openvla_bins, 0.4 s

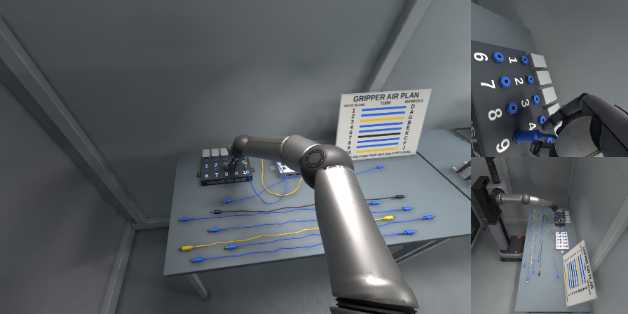R 1 16 801, 18 62 77, -47 -63 62, 8, tips 12 25 104, 13 54 105, 5 37 62, -8 34 55. Base. Camera 677, 0 -70 -72

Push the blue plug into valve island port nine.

127 127 129 128 128 128 8 128 130 128 128 126 128 128 128 128 128 128 128 128 128 128
